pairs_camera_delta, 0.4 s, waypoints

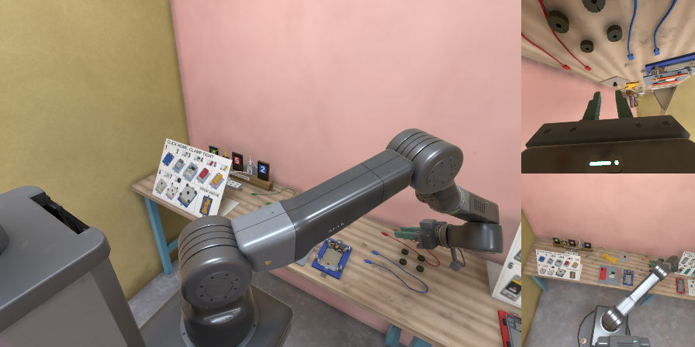R 475 198 866, -47 12 88, -83 27 -48, 26. Base. Camera 711, 2 -85 -52

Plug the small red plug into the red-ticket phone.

position x=+25 y=+15 z=+79 rotation rx=-0.3 ry=+0.1 rz=-0.4 | base forward=+0 left=+0 turn_left=+0.0
